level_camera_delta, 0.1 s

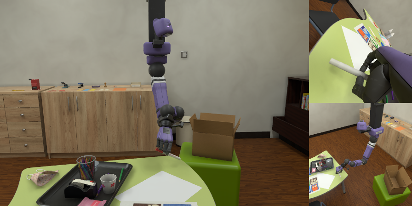R 50 475 1054, -17 97 -15, 4 -15 -99, 0, tips 18 37 103, 20 59 104, 7 33 70, -8 29 65, -17 31 57. Base. Camera 1187, 0 20 98, 100 1 0

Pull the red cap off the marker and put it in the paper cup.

R540496505499484519500t501505497i500495497m500500500r500500499l500500501 B500500500
